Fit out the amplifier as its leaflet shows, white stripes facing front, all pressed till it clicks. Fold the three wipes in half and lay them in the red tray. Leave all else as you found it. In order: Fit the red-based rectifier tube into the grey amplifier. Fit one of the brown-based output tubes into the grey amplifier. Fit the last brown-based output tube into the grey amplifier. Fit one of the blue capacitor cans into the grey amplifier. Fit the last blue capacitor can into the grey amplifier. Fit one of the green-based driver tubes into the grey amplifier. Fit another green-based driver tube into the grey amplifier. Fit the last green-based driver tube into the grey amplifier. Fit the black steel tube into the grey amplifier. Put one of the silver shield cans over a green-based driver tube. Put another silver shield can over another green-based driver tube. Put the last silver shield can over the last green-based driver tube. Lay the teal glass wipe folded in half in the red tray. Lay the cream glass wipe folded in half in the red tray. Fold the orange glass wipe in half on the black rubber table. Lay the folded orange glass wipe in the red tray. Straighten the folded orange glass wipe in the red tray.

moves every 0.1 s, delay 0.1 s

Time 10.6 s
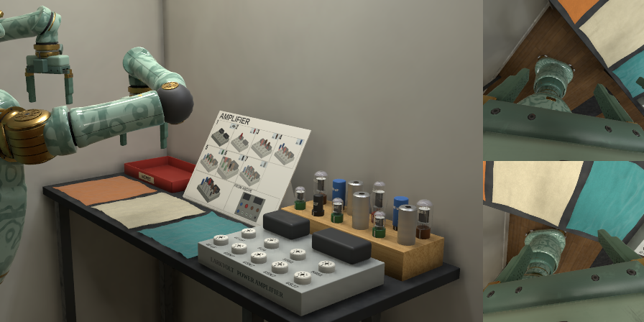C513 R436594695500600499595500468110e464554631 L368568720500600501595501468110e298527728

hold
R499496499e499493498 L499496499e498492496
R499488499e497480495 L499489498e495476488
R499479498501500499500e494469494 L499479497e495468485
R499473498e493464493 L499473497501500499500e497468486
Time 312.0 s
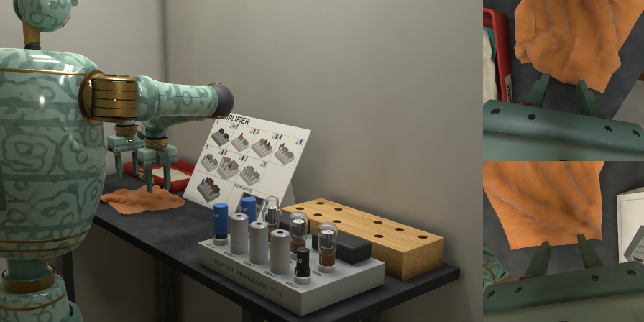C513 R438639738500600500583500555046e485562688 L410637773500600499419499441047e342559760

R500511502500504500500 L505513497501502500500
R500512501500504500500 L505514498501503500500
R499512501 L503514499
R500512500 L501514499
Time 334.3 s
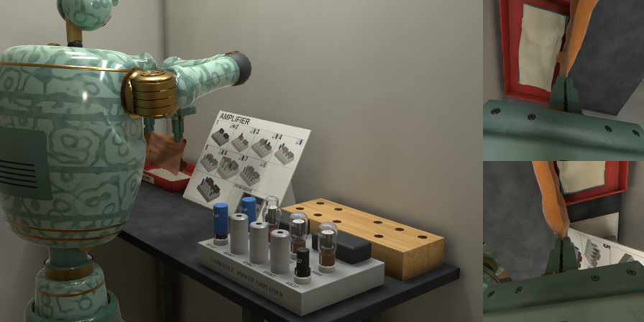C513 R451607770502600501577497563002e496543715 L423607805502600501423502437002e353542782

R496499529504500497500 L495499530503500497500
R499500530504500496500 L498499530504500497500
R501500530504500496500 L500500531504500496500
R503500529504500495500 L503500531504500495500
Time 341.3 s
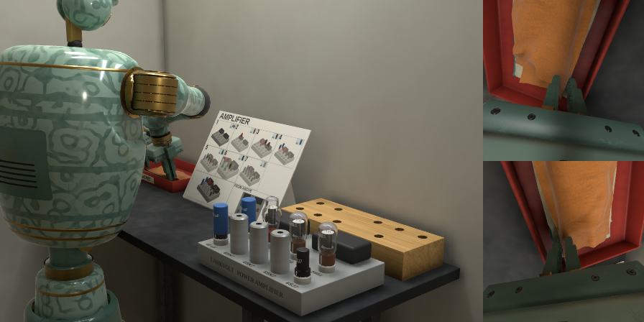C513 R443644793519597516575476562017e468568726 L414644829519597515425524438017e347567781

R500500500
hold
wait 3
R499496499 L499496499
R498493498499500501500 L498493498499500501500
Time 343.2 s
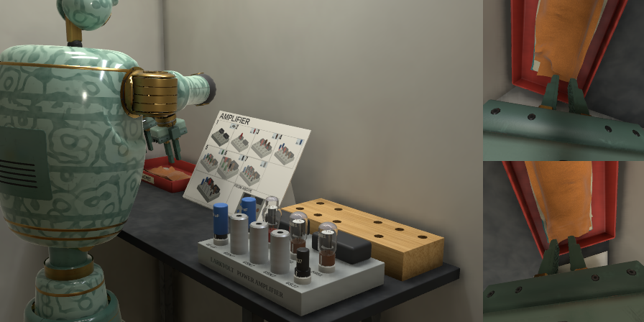C513 R446629794516598513575479562017e472559726 L417629830516598513425521438017e350558782

hold
hold
R500500500500500499495 L500499500499498499495
R501500502 L502499501499495498500
R503501503501500499497 L504500502499491497497
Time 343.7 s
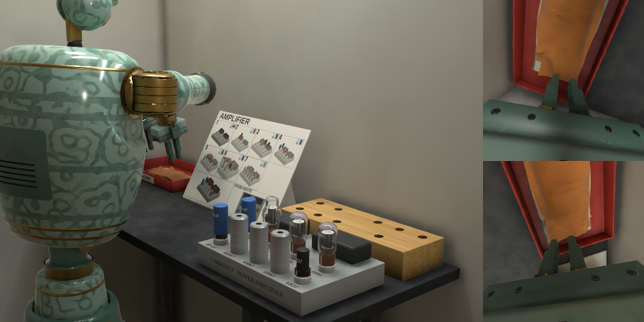C513 R446628795516598513575479562012e472558726 L417628830516598513425521437012e350558782

R504501504502500498500 L505501503499489496500
R505501506 L506501504499486494500
R505501507502500498500 L506500505499485493500
R505501507502500498500 L506500505499484493500
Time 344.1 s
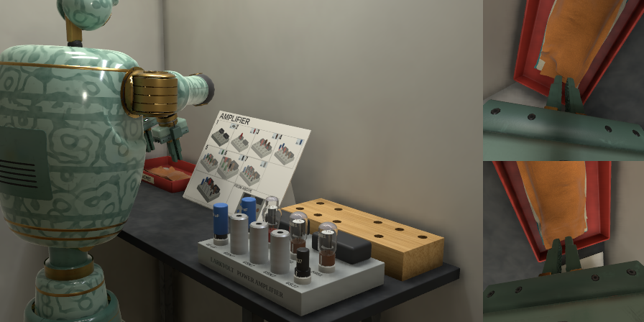C513 R448629797518597515575476562008e470559727 L419629832521597515440525424008e350559782

R506501506502500497500 L507501505499483493500
R505502506502500497503 L508501505499484494503
R505503506502500497503 L507501505499484494503
R505504506502500498497 L507500505498483493497
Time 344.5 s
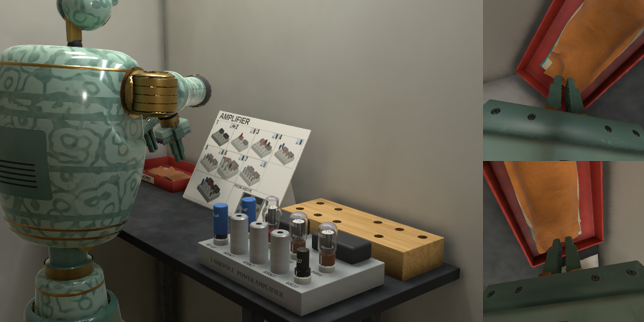C513 R450630800522596517574472561011e469560727 L422629834525595519459528413011e351560782

R505504505502500498500 L506500505498484493500e502498500
R504504505502500498500 L506501505498484493500
R503505505502500498500 L506502505498484493500
R504505505502500498500 L505504504497485492500
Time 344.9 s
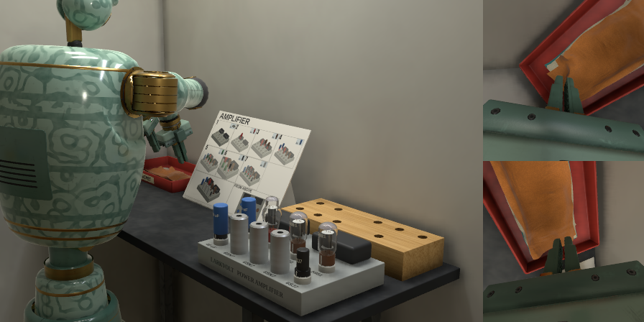C513 R452632803525595520573468560006e466562727 L425630837530592524487529405006e352560782

R504506505502500498500 L505504504496485492500
R504506504502500498503 L504504505496485492504
R503506504502500498503 L505505504496485492504
R504505504502500498503 L504505504496484492500
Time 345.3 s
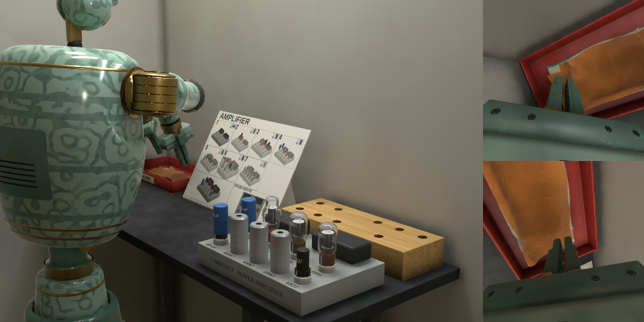C513 R454635805528593523572464559008e463564727 L427632839535590527511524404009e353563782

R503506504501500498500 L504505504496485492500
R503506503501500498500 L504504504495485492500
R502507503 L505505504495485492500
R503507503501500499500 L505505504496485492503
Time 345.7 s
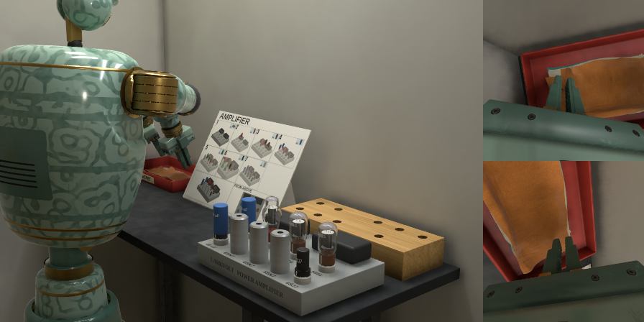C513 R455638806530592524571462559008e460567727 L429635841539587529535515407009e354565781

R502507502501500500503 L505505504496485492503
R501508501501500500503 L504504504496485492497
R501508501500500500497 L504505504496485492500e504502499
R501508501 L504510504497488494500e507504498
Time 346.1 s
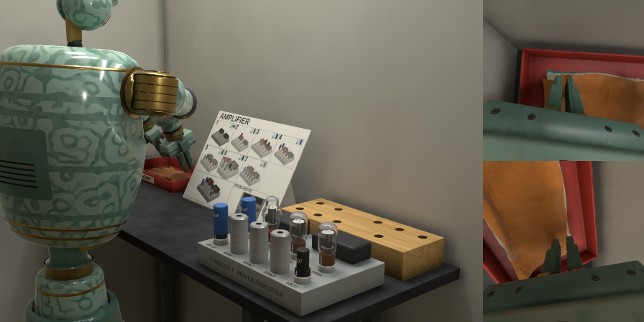C513 R456641807530592525571461558010e457569727 L431637843542584533555505417007e355567781

R501507500 L504513504498492496500
R502506500 L503515502499496498500
R501504500 L502513502
R499503500 L501511501500500500503
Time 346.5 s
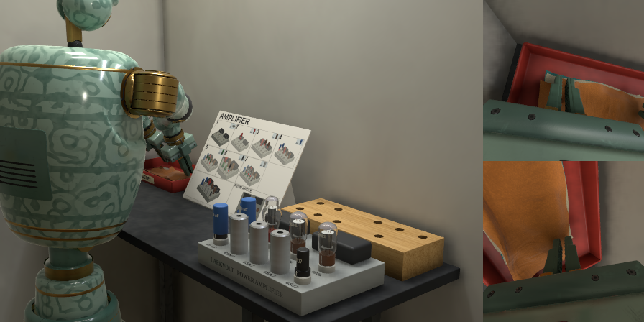C513 R457644808530592524571461559007e454572727 L432642844543583535564500423007e359571779

R499502500500500500503 L501507501500500500503
R500501500500500500503 L501502500500500500497
R500500499501500500497
hold
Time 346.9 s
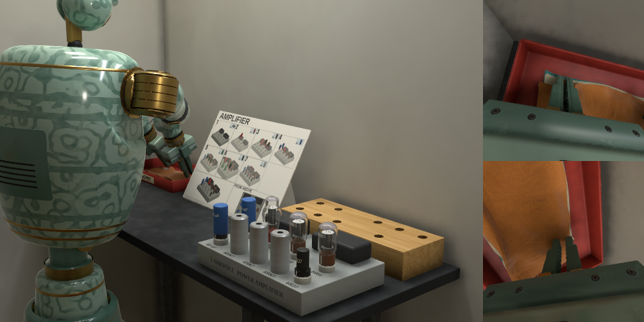C513 R456645808530592524571461559003e453572727 L433645845543583535564500423004e361573778

hold
R500499500
hold
hold
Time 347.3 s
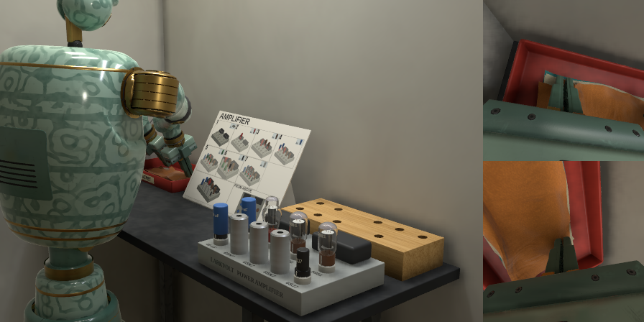C513 R456645808530592525571461558003e454572727 L433645845543583535564500423004e361572778

hold
R500501499 L500502500
R500503499 L500504500
R500504500 L501504499
R500504500 L501503499
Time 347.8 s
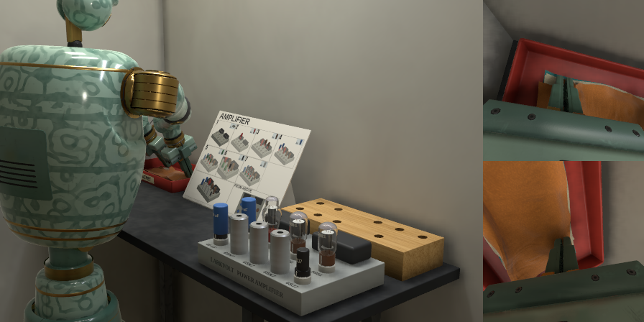C513 R456646808530592525571461558003e454572727 L433646845543583535564500423004e361573778

R500504500 L501504499
R500504499 L501504499
R499503499 L501503499
R500502499e484503500 L500502500501500500497
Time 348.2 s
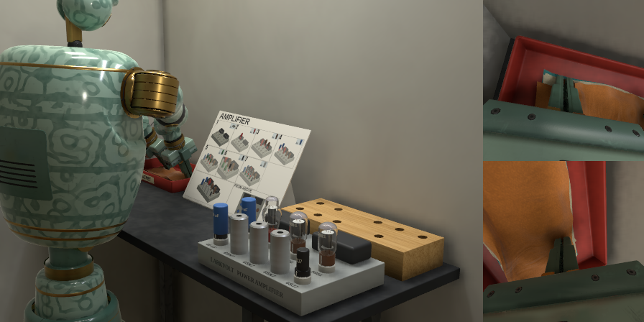C513 R456648808530592525571461558003e450574726 L433648844543583535564500423004e363575777

Re483503499
L499501499500500500505
hold
hold
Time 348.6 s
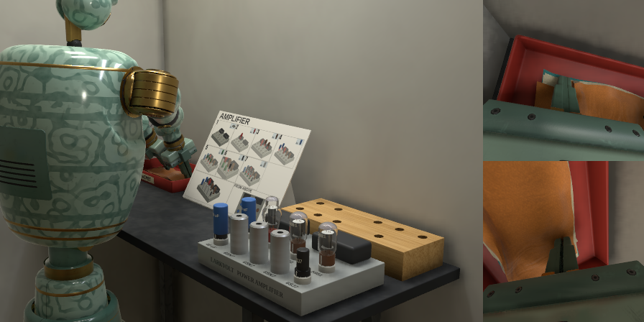C513 R456649808530592525571461558002e446575725 L433648844543583536564500423003e363575777

R500500500
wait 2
L499501500
L499501501
L498502502
L497502503
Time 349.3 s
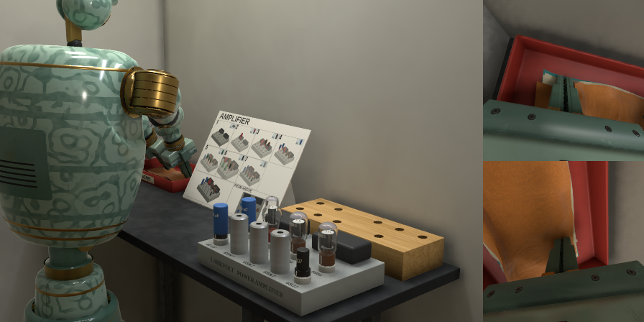C513 R456649808530592525571461558002e446575725 L433648845543583536564500423003e363575776

R500501499 L496501504
L496501504
L496502503
L497502503
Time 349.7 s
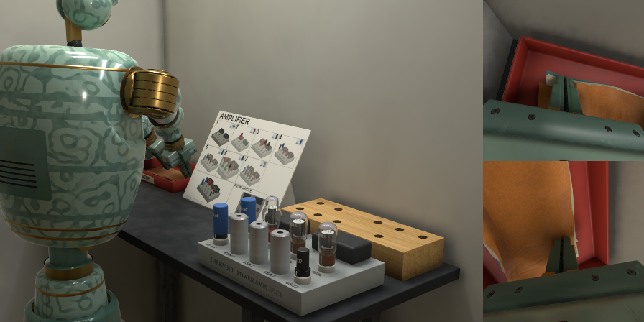C513 R456649808530592525571461558002e446575725 L432648846543583535564500423003e364576776

L497501503
L497501503
R500501499
hold
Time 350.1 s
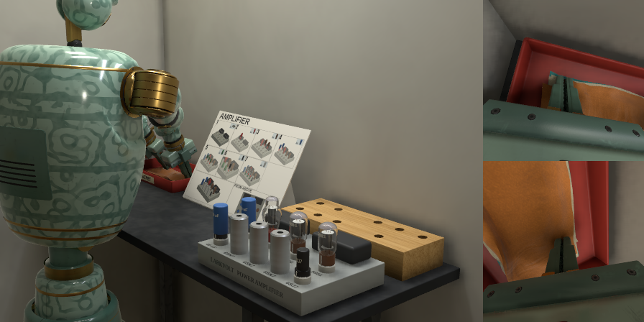C513 R456649808530592525571461558002e446575726 L431648847543583535564500423003e364576776

hold
L498502501
L497501502
L497501503
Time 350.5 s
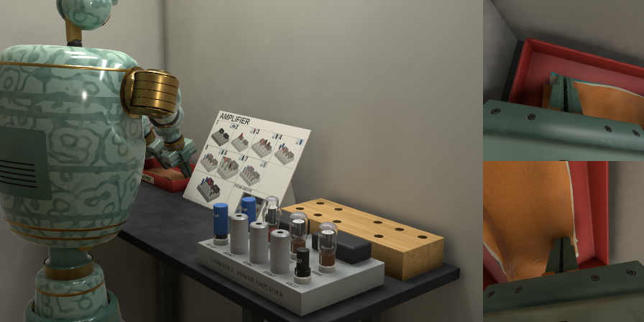C513 R456649808530592525571461558002e446575726 L431648847543583535564500423003e364576776

L497501504
R500500499 L497501503
R500498499 L497501503
R500495500 L497501503
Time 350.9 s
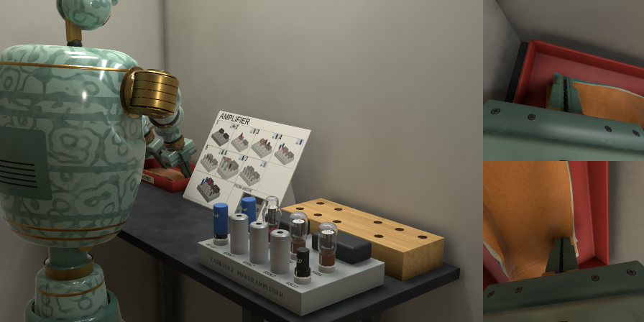C513 R456649808530592525571461558002e446575726 L430648848543583535564500423004e365576775

R500492500 L497501503
R500490499 L496501503
R500490499499500500500 L496501503
R500491500 L497501502
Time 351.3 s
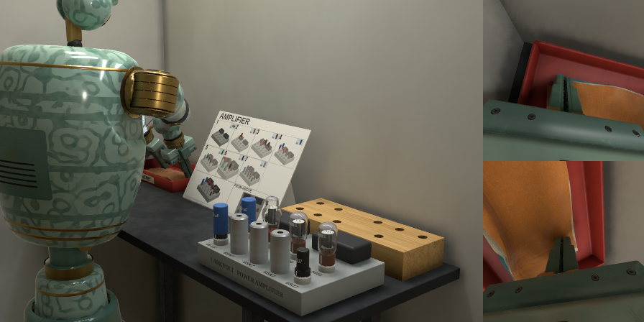C513 R456645807530592525571461558003e455572726 L429648850543583535564500423004e366577775

R499493500 L498501502
R500496500
L499501500500500500497
R500499500
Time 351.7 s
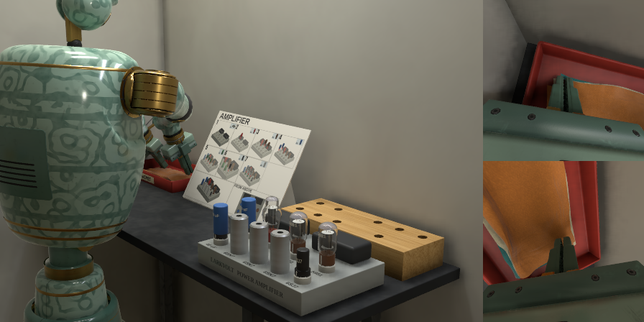C513 R456643807530592525571461559003e455571727 L429648850543583535564500423004e367577775

L499501500500500500506
hold
hold
hold
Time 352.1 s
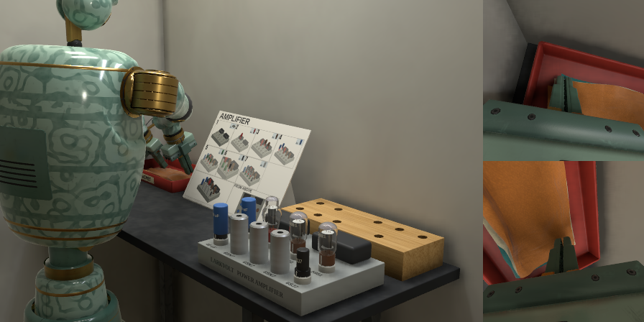C513 R456643808530592524571461559003e455571727 L428648851544583535564499423002e367577775

R499498499 L500498499
R499495499 L500495498
R498492498 L500490498
R498489497500500501500e511497500 L499485498
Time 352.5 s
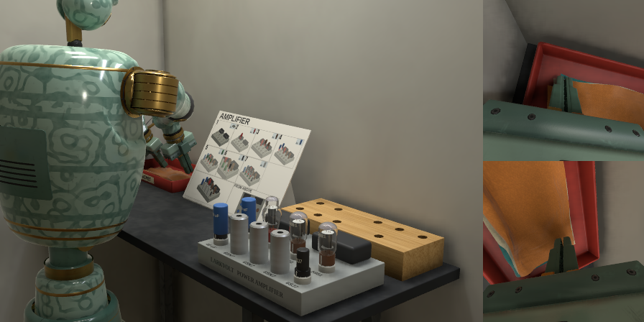C513 R456642807530592524571461559003e456570727 L428647850543583535564500423002e365577775

R497487496499500502500e512497500 L499482496499500502500
R497486495498500502500 L498481494498500503500
R495486494498500502500 L498481492497500504500
R495486493498500502500 L496481491496500505500
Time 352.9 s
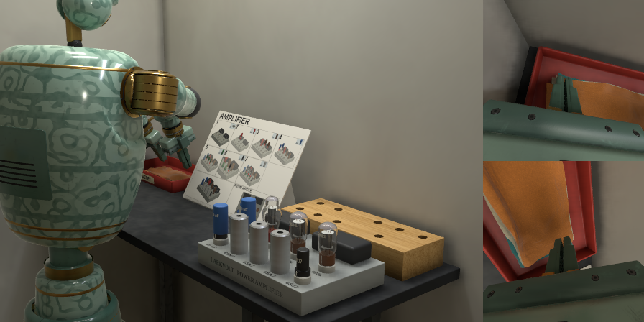C513 R455636806528593523572464559003e463568727 L428639848540585534564500423002e359570779

R495486493498500503500 L497481490495501506500
R496486493498500503500 L497481489495501505500
R495486492498500503500 L498481489495500505500
R495486492498500502500 L497483488495500506500
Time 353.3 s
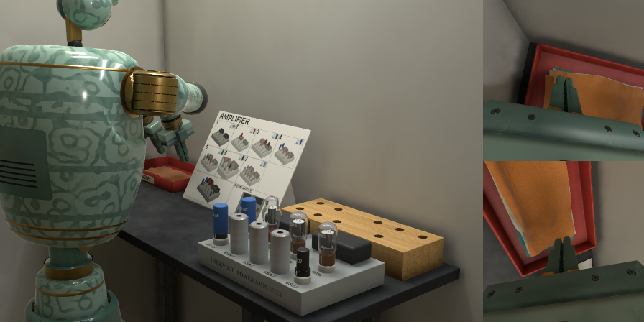C513 R453631803525595521573468560003e466565727 L427633845535589528563500423002e358565780

R494487491497500503500 L498483487495500507500
R494488491497500503500 L498484486495500507500
R495488492498500503500 L498486487495500506500
R495489494498500502500 L498488488496500505500
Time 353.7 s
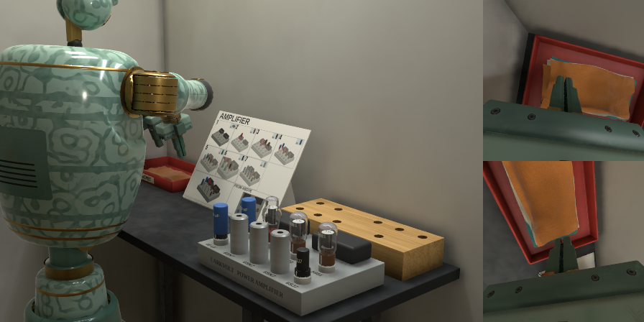C513 R451625800520596517574473561003e471562726 L426625839525594521564500423002e358559781

R497492495 L498491491497500504500e503490500
R497495496499500501500 L498493494497500503500e504492500
L499496496
R499499499
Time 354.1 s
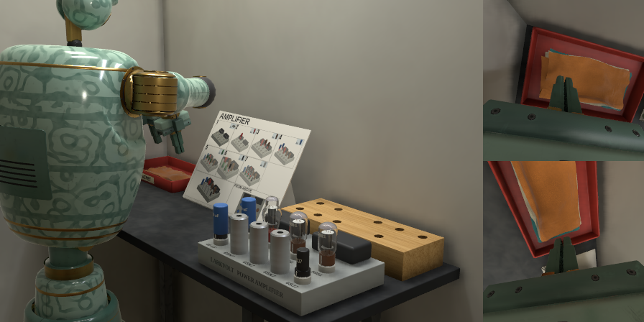C513 R449623798519597516575475562003e472561726 L425622837521596518564500423002e359556781

hold
hold
L499502500
L498506500501500499500
L496510501502500497500
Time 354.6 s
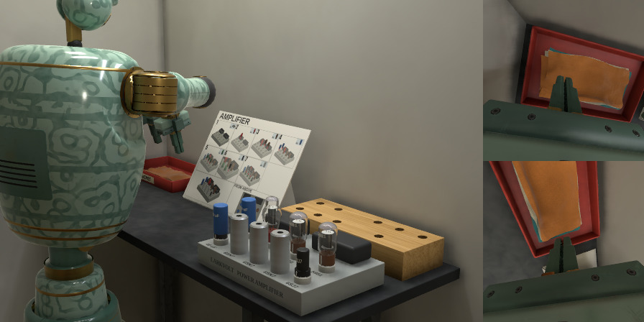C513 R449622798519597516575476562003e472561726 L425623837521596518564500423002e358556781

L494512501503500497500
L493514501503500497500
L493516501503500496500
L492516502503500496500
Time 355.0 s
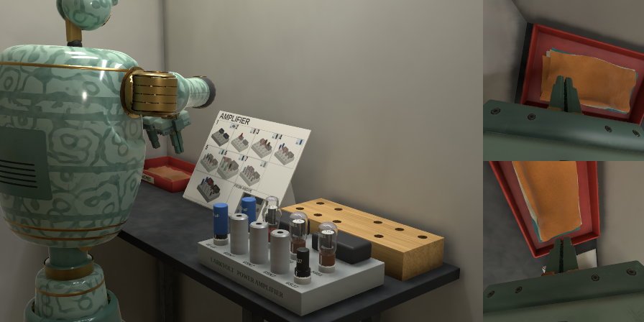C513 R449622798519597516575476562003e472561726 L423629837525594521564500423002e353559782

L492517502503500496500
L493517502503500496500
L493517502503500496500
L494518501503500497500
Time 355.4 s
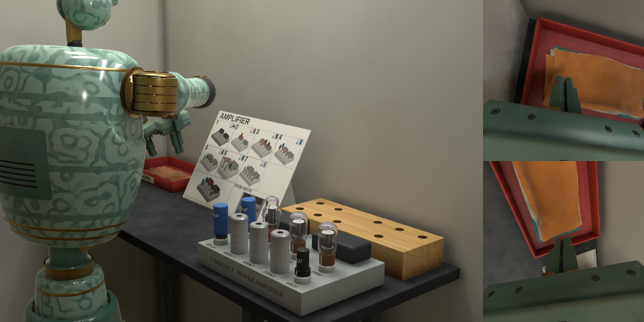C513 R449622798519597516575476562003e472561726 L420636838531592525564500423002e347564782

L495518501
L496518500
L498517500
L499515500
